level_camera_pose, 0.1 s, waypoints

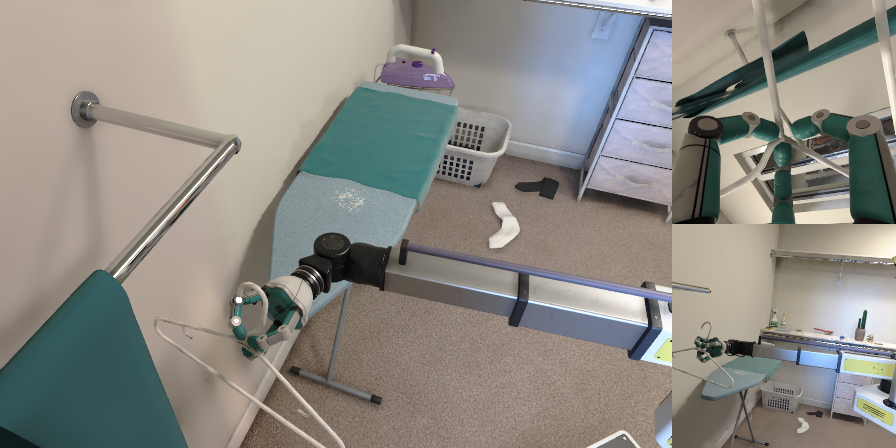R -154 696 433, -55 -11 -83, 66 54 -51, 13, tips 0 -14 128, 15 9 129, -11 5 128. Camera 1906, -1 71 71, 100 2 0
R462674358445489417566554449013t500500500i500500500m500500500

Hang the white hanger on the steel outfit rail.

R461672358444487418565554447001t500509495i479487481m519500487
